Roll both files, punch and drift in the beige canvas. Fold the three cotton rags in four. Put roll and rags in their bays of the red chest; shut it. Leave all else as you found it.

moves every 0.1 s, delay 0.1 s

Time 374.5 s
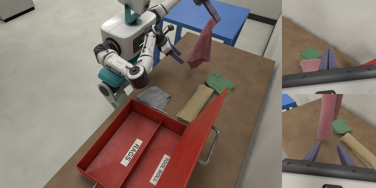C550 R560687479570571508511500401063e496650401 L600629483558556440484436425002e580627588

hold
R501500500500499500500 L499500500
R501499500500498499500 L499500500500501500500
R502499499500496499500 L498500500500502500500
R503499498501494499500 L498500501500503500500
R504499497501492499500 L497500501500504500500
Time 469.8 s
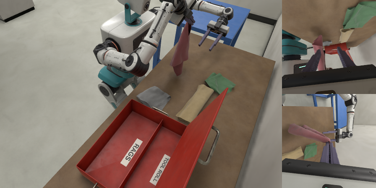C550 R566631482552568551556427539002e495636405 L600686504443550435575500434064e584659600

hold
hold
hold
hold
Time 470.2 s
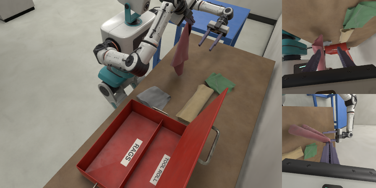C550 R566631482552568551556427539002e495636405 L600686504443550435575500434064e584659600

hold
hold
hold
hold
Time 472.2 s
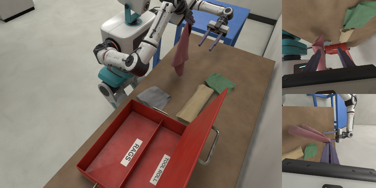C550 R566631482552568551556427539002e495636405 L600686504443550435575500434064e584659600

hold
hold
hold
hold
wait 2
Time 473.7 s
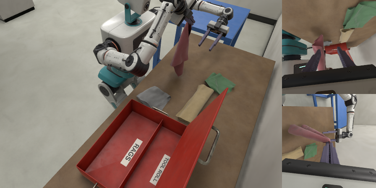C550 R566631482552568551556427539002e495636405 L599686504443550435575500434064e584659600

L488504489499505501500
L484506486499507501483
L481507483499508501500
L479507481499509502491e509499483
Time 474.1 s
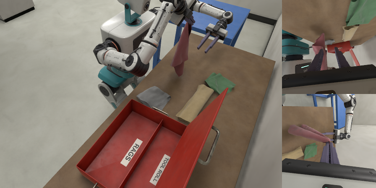C550 R566631482552568551556427539002e495636405 L594688499437548439569500428044e586660597

L477507480499510502500
L478508481499510501492
L480507482499509501500e508511482
L483506484498507502497e507514484
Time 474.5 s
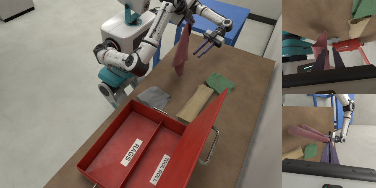C550 R566631482552568551556427539002e495636405 L584691490427545449558500418027e591660588

L488505489499505502500e506511486
L492502493499503501500e504507492
L496501497
hold
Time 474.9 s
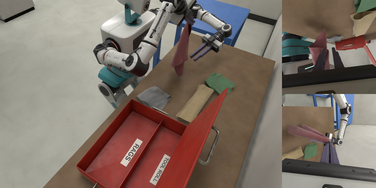C550 R566631482552568551556427539002e495636405 L579693486423543453552500414024e593665582

L500500500
hold
L499500499
L496500497
L492500495500501500500
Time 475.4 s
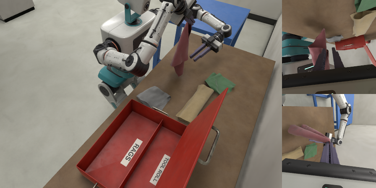C550 R566631482552568551556427539002e495636405 L579693486423543453552500415024e593665582

L490500494e500505497
L489500493e500507499
L488499492e500504499
L488499492
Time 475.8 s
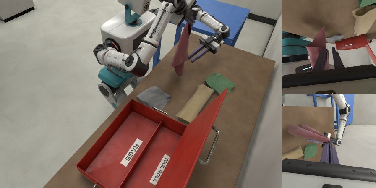C550 R566631482552568551556427539002e495636405 L574693483423543454551500414024e593667582

L489499493
L490499495
L495499497
hold
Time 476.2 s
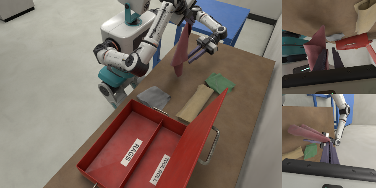C550 R566631482552568551556427539002e495636405 L569693480423543454551500414024e594667581

L500500500
L500500500500500500490
hold
hold
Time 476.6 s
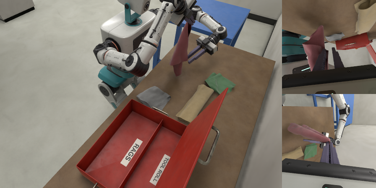C550 R566631482552568551556427539002e495636405 L569693480423543454551500414024e594667581

hold
hold
hold
L499500501500500500493
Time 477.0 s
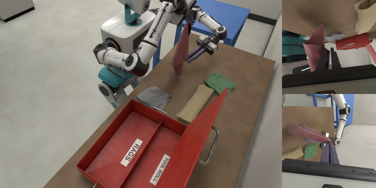C550 R566631482552568551556427539002e495636405 L569693480423543454551500414014e594667581

L498500503
L497500505500500500495
L497500505
L498500504
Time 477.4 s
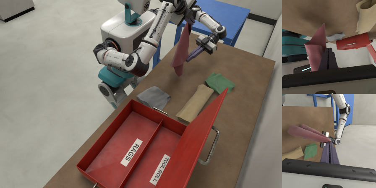C550 R566631482552568551556427539002e495636405 L568693481423543454551500414002e593667582

hold
hold
hold
L501500499
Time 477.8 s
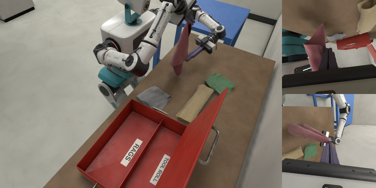C550 R566631482552568551556427539002e495636405 L568693482423543454551500414002e593667583

hold
hold
hold
hold
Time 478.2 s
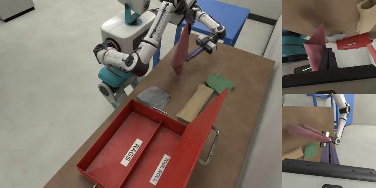C550 R566631482552568551556427539002e495636405 L568693482423543454551500414002e593667583

hold
hold
hold
hold
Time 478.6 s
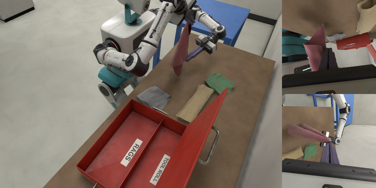C550 R566631482552568551556427539002e495636405 L568693482423543454551500414002e593667583

hold
hold
hold
hold
hold
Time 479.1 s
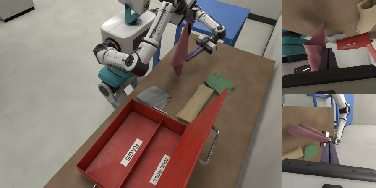C550 R566631482552568551556427539002e495636405 L568693482423543454551500414002e593667583

hold
hold
hold
hold
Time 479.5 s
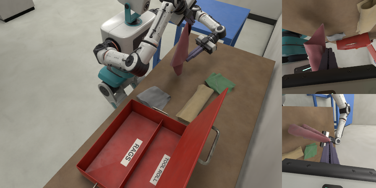C550 R566631482552568551556427539002e495636405 L568693482423543454551500414002e593667583

hold
R499501498495496496500 L503498500500499497500
R498503496490493493500 L507496500499498495500
R497504495489492492500 L510495500499498495500
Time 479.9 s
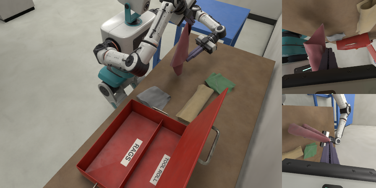C550 R565631482553568551553427543002e495636405 L569692482424544453552499414002e593667583

R497504495489492492500 L511495500499499495500
R498505493488491493500e495498497 L511494499499499495500
R497505493488491493500 L511494499499499494500
R496505494489492492500 L512494500499498494500
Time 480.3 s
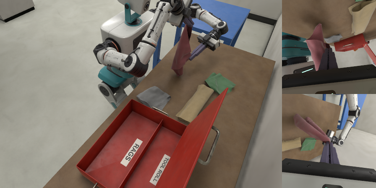C550 R564633480555570546540430559002e494636404 L573690482428549451553494416002e593665584

R496505494489492492500 L513493501499498495500
R497505494489492492500 L513492501499499495500
R497505493489492493500 L512491501499499494500
R497505493489492493500 L511491501499498494500
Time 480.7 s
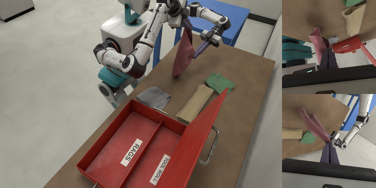C550 R563635477558571540521439576002e492636402 L579687482434554449554488417002e593663584

R497504494489492493500 L510491503499498494500
R497505493487492494500 L510489503499496492500
R497505491486493495500 L511488503499494490500
R497505491487494496500 L512486504499493489500
